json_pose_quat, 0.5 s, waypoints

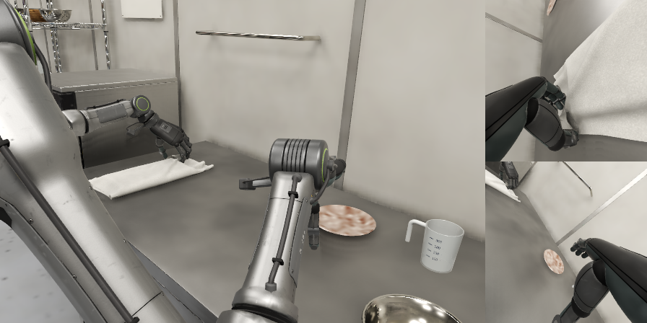R 598 -344 182, 42 0 -91, 77 54 36, 114, tips 18 -34 136, 25 145 134, 5 144 136, -15 145 131, -34 139 110. L 796 480 25, 36 30 -89, -50 86 9, 59, tips 17 -17 148, 25 -94 149, 5 -94 149, -15 -95 145, -33 -97 130. Camera 16 -733 530, 65 68 -34, 73 -68 2
{"right": {"position": [0.598, -0.344, 0.182], "rotation": [0.189, 0.471, 0.855, 0.104], "gripper": 0.114, "thumb": [0.018, -0.034, 0.136], "index": [0.025, 0.145, 0.134], "middle": [0.005, 0.144, 0.136], "ring": [-0.015, 0.145, 0.131], "little": [-0.034, 0.139, 0.110]}, "left": {"position": [0.796, 0.480, 0.025], "rotation": [0.216, -0.241, 0.941, 0.103], "gripper": 0.059, "thumb": [0.017, -0.017, 0.148], "index": [0.025, -0.094, 0.149], "middle": [0.005, -0.094, 0.149], "ring": [-0.015, -0.095, 0.145], "little": [-0.033, -0.097, 0.130]}}

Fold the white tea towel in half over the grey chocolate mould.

{"right": {"rotation": [0.189, 0.471, 0.855, 0.105], "thumb": [0.018, -0.034, 0.135], "ring": [-0.015, 0.146, 0.131], "little": [-0.035, 0.141, 0.108]}, "left": {"position": [0.817, 0.519, 0.025], "rotation": [0.190, -0.348, 0.910, 0.119], "middle": [0.005, -0.095, 0.149]}}
